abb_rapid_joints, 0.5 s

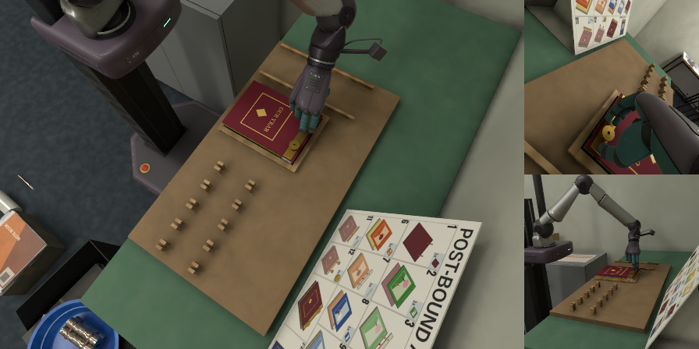R joints -10 52 17 83 125 -68 -48, 588 78 66, 0 -1 -100, 19 -98 1, 35, tips 14 22 124, 24 72 125, 6 72 125, -10 41 63, -22 39 56. Torso joints 717. Base. Camera 707 -290 702, -21 27 -94, 84 53 -4
MoveAbsJ [-9.9,51.8,16.7,82.9,125.0,-68.4,-47.9], vmax, fine, tool0;
g_MoveTo 35.2;
Set_thumb [14.0,22.0,124.2];
Set_index [23.6,71.9,125.0];
Set_middle [6.5,72.5,125.4];
Set_ring [-10.1,40.7,62.6];
Set_little [-21.9,39.0,56.1];
Set_torso [716.8];
Set_base [0.0,0.0,0.0];

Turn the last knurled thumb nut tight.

MoveAbsJ [-9.4,49.2,17.4,83.7,125.7,-69.7,-49.1], vmax, fine, tool0;
g_MoveTo 34.4;
Set_thumb [14.3,22.4,124.2];
Set_index [23.4,71.9,125.0];
Set_middle [6.4,71.2,125.5];
Set_ring [-9.9,40.6,65.6];
Set_little [-20.7,39.0,58.9];
Set_base [0.1,-0.1,0.0];
